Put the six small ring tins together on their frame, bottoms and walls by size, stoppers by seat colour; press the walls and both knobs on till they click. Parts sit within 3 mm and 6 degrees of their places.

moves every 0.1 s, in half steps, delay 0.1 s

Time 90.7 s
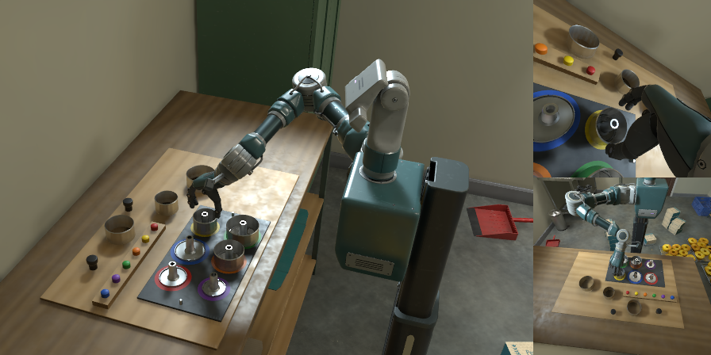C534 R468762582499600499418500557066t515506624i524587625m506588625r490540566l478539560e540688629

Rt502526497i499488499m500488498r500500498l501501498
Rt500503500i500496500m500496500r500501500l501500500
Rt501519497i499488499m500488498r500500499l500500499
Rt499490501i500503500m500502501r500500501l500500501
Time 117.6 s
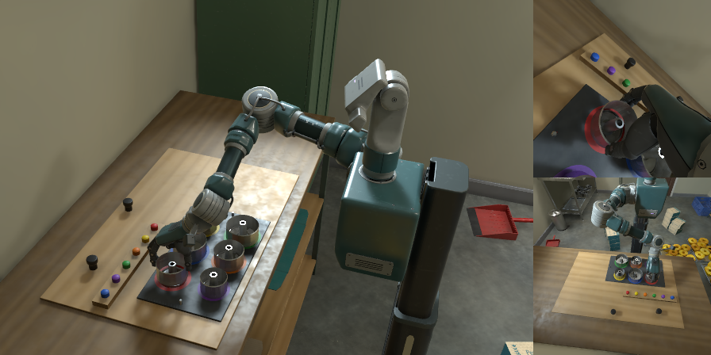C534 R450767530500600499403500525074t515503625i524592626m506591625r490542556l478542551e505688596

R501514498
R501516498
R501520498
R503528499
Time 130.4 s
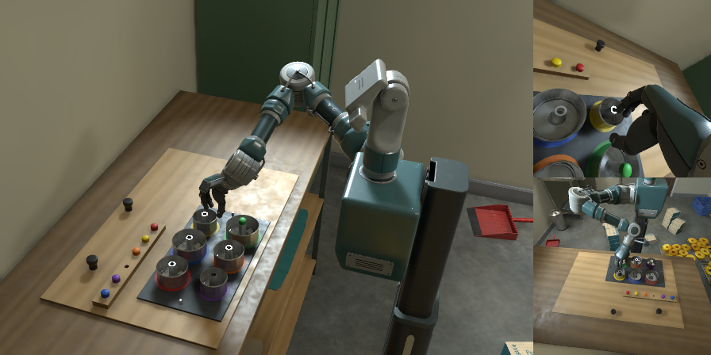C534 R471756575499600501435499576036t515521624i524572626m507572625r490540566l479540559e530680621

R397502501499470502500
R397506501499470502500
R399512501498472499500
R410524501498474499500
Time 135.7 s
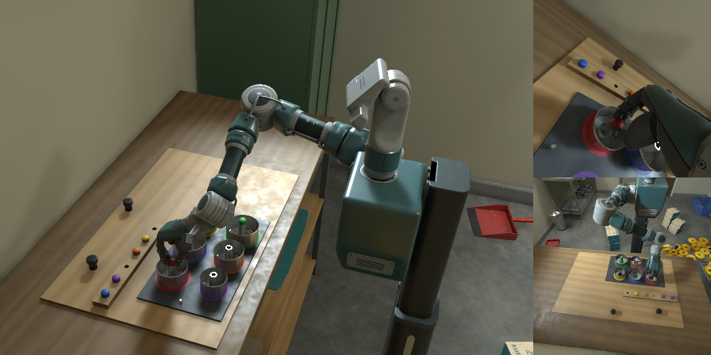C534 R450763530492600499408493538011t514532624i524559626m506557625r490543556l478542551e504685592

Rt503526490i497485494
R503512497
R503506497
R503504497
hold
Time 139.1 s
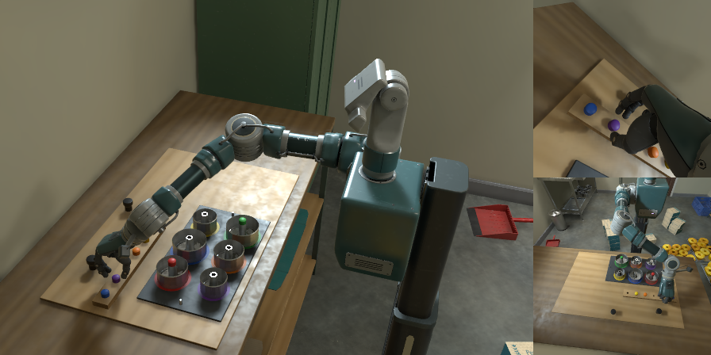C534 R414770524500600500403500525029t515524624i524568626m506569625r490540566l478539559e496696573

R503512499t500504500i500494500m500495500
Rt500504500i500494500m500495500
Rt500504500i500494500m500495500
Rt500504500i500494500m500495500
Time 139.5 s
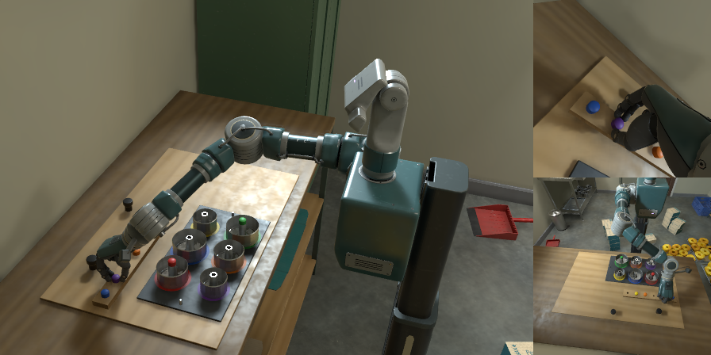C534 R414773524500600500403500525018t515529624i524562626m506563625r490540566l478539559e496698572

Rt500499500i499498500m500495500
Rt500499500i499499499m500495500
Rt501507498i499495498m500498499
R501498498t502518495i499491497m500496497r500500498l501500498
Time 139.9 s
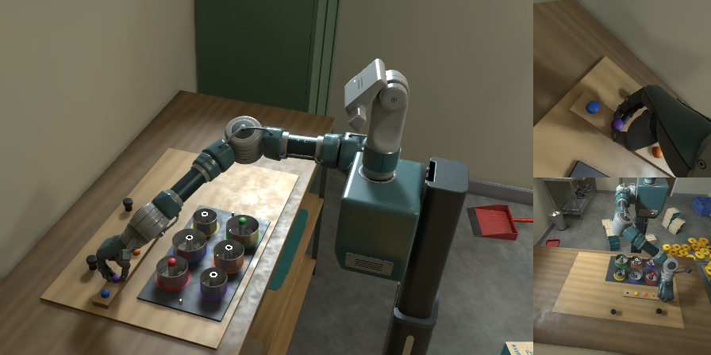C534 R414773524500600500403500525016t515528625i524560626m506558626r490540566l478539559e496698572

R503478497t502521493i499490497m500494496r500500497
R505452497t502519494i498490497r500500497l501500497
R520426498r500500497
R541416496i497489496m499493497r500500497l500500498
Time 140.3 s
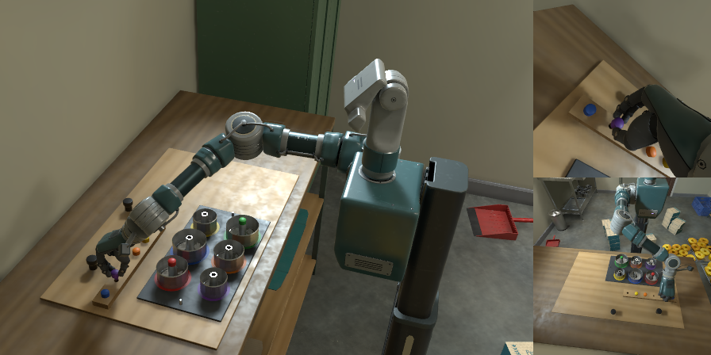C534 R415766524500600500403500525012t515532624i525559626m506559625r490540563l479540556e496695573

R570428497t502518494i497488496m499492496r500500497l500500498
R594452496t503521493i497487495m499491496r500500497l500501498
R605472494t503523492i497486495m500490496l500501498
R609486493t503524491m500490495r500501497l500501498
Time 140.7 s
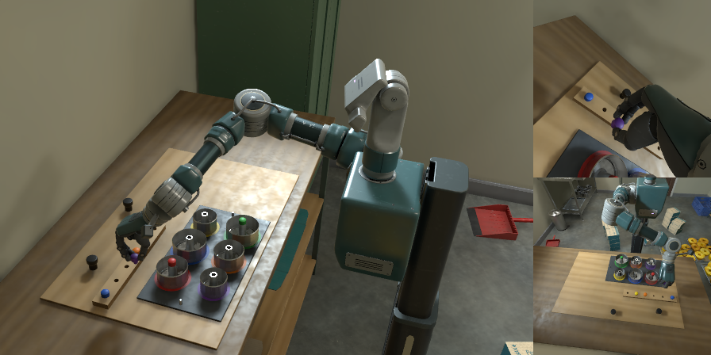C534 R431753523499600500403499525012t514532624i524559626m506558625r490540559l479540554e500683582

R611496493l500501498
R613500494
R611502493r499501499l500501499
R609504493
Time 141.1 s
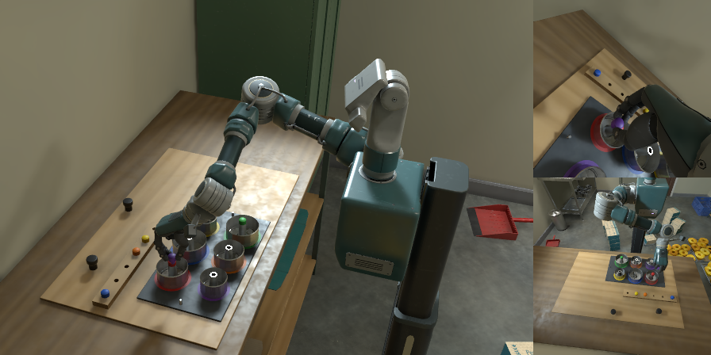C534 R455752522499600500403499525012t514532624i524559626m506558625r490541557l478541552e504678590

R601508492
R588512493r500502499
R561522494e497502495
R533528496e495510496
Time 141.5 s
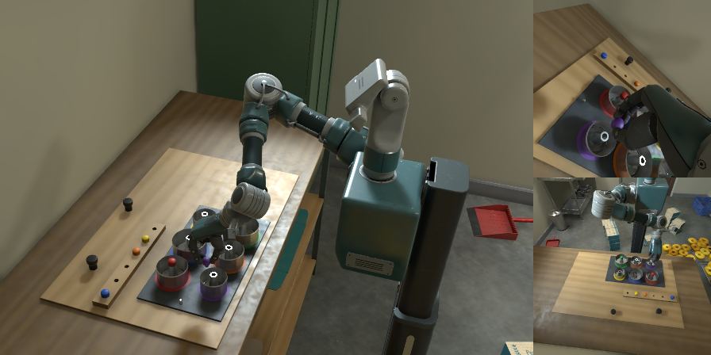C534 R475754521499600500403499525012t514532624i524559626m506558625r490543556l478542551e506677593

R512520495
hold
hold
hold
R505504497500500506500
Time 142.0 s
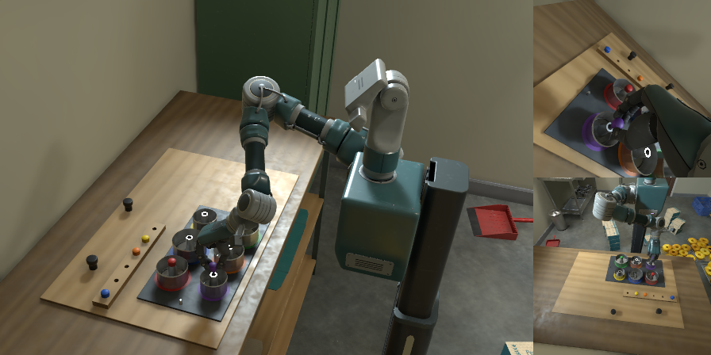C534 R477757521500600500403500525012t514532624i524559626m506558625r490543556l478542551e505679591

R507510498498500514500
R507514498
R503516497501500504500
R501520496
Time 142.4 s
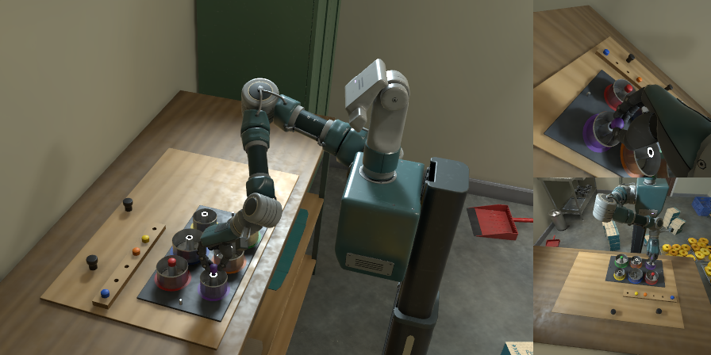C534 R478759521494600499403494525012t514532624i524559626m506558625r490543556l478542551e504680591

R501524498
R503524499t504523492i497485494
R503524499
R503526499
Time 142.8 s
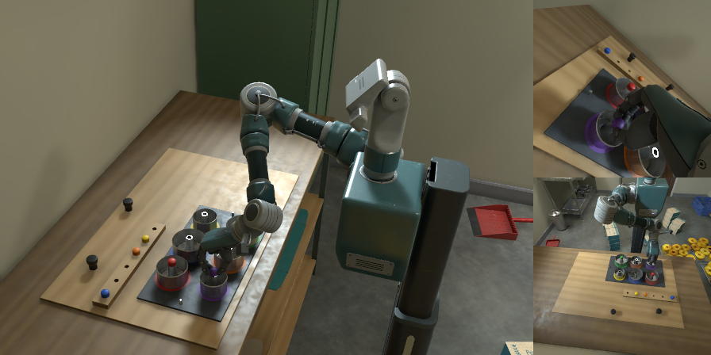C534 R478762521492600499404492525012t514532624i524559626m506558625r490543556l478542551e503683590

R503524499
R503522499
R503518499
R504510499
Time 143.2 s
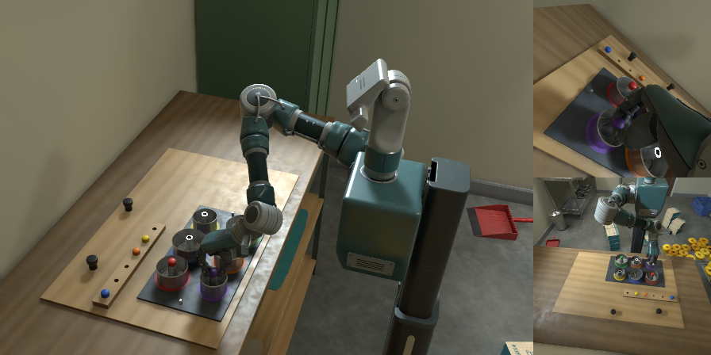C534 R478763521492600499404492525011t514532624i524558626m506558624r490543556l478542551e503684590

R504504499
R503502499
hold
hold
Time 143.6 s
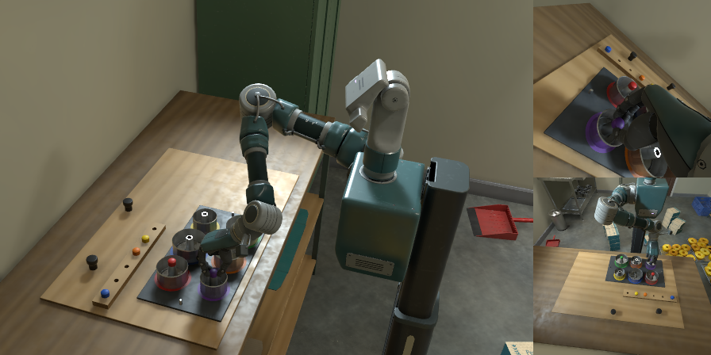C534 R478763521493600500404493525012t514532624i524559626m506558624r490543556l478542551e503684590

R504512499t504526490m499489495
R504520499
R504524499
R503528499
hold
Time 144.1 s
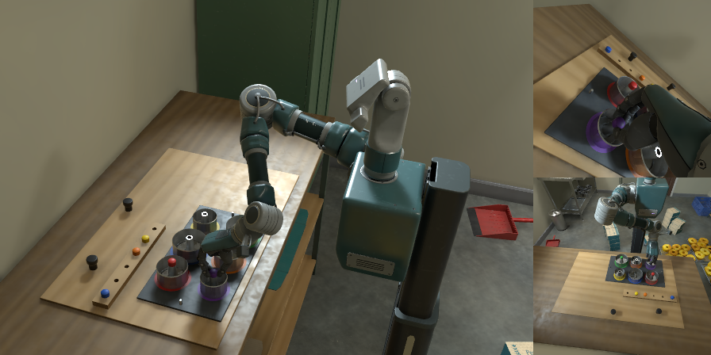C534 R478764521492600499404492525011t513533624i525559626m505558624r490543556l478542551e503684590

hold
R503512499
R502504501
R502502501
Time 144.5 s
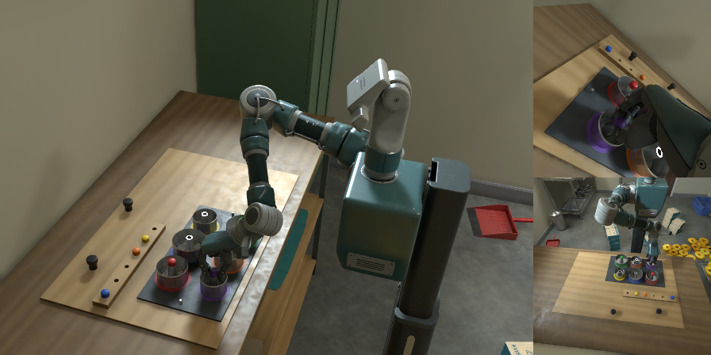C534 R478764521492600499404492525010t513533624i525559626m505558624r490543556l478542551e503684590

hold
R504504499
hold
Rt503520493i497489496m500492496
